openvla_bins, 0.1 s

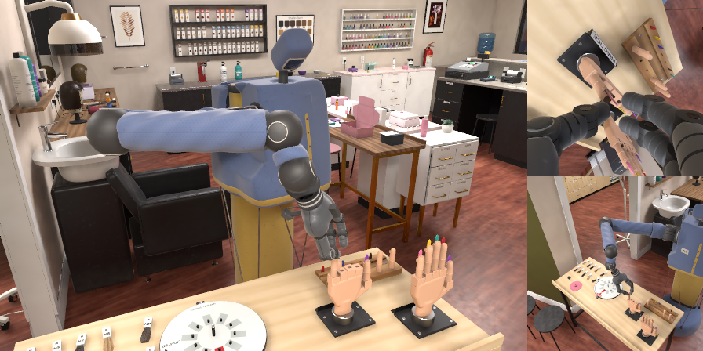R 180 177 966, 42 69 60, 27 -72 64, 10, tips 0 -17 176, 15 17 177, -15 16 177. Base. Camera 767, -2 -93 -36

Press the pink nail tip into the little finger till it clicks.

128 128 128 128 128 128 22 128 128 128 128 128 128 128 128 128 128 128 128
